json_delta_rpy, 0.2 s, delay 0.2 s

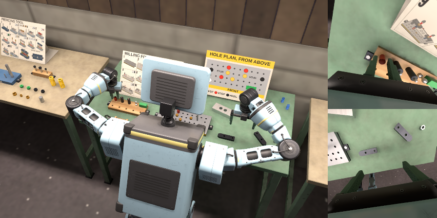R 377 -341 184, -1 0 -100, 0 -100 0, 110. L 494 490 52, 0 0 -100, 24 -97 0, 28. Base. Camera -763 -315 1468, 64 24 -73, 31 -95 -4

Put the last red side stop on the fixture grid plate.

{"left": {"position": {"x": 0.0, "y": 0.0, "z": -0.4}, "rotation": {"roll": 0.0, "pitch": 0.1, "yaw": 0.0}, "grip": 0.00}}
